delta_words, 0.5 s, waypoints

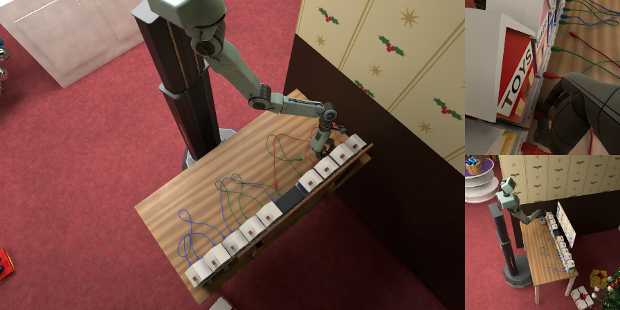R 449 1458 602, 55 82 -17, -76 41 -51, 0, tips 21 42 128, 25 69 131, 8 54 75, -13 51 68. Base. Camera 1485, -4 92 38, 100 4 0

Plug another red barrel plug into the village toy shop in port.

R right 7 up 1 near 7 cw 3 close 1t504516491i504484490m500499500r500499501 B500500500
